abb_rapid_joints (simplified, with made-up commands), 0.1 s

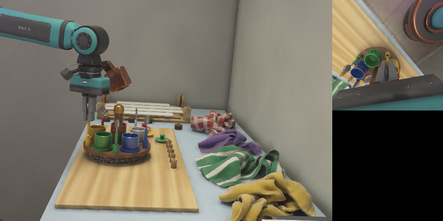R joints 16 -5 101 0 84 -81, 590 -151 138, 0 0 -100, -91 42 0, 7. Camera 797 -1296 428, 2 98 -22, 100 0 7
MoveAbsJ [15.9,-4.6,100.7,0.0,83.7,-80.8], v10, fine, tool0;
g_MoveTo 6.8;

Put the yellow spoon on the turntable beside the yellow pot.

MoveAbsJ [15.8,-4.6,102.0,0.0,82.3,-80.7], v60, fine, tool0;
g_MoveTo 0.0;
